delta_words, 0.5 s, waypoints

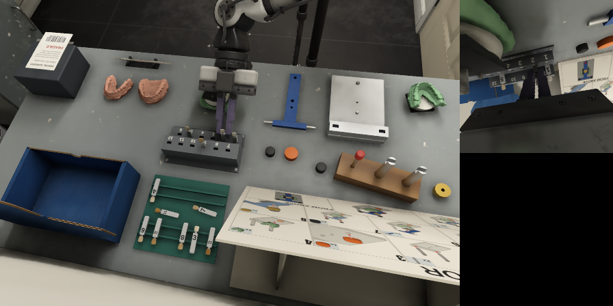R -60 561 318, -15 60 -78, 98 0 -19, 8. Base. Camera 609, -8 90 42, 100 9 0

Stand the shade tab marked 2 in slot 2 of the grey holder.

R down 5 tipaway 0 open 15
